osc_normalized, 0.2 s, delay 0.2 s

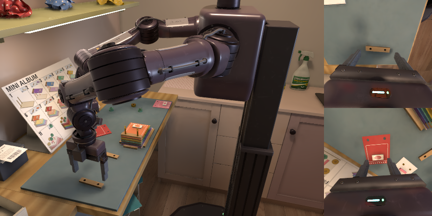R 567 32 61, 0 0 -100, -69 73 0, 54. L 427 317 61, 0 0 -100, -99 11 0, 100. Base. Camera 68 868 615, 20 -87 -46, -97 -23 2

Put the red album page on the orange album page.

[0.004, -0.001, -0.018, 0.000, 0.000, 0.000, 0.02, 0.000, 0.000, 0.000, 0.000, 0.000, 0.000, -0.82, 0.000, 0.000, 0.000]
